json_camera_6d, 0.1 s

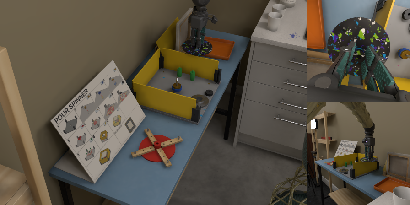R 215 -300 1918, 0 77 64, -51 55 -66, 24. Base. Camera 1173, -1 -77 -64
{"arm": {"position": [0.215, -0.300, 1.918], "rotation": [0.858, 0.324, -0.398, -0.513, 0.549, -0.660], "gripper": 0.024}, "base": [0.000, 0.000, 0.000]}

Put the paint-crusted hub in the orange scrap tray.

{"arm": {"position": [0.244, -0.330, 1.957], "rotation": [0.547, 0.537, -0.642, -0.837, 0.357, -0.415], "gripper": 0.002}, "base": [0.000, 0.000, 0.000]}
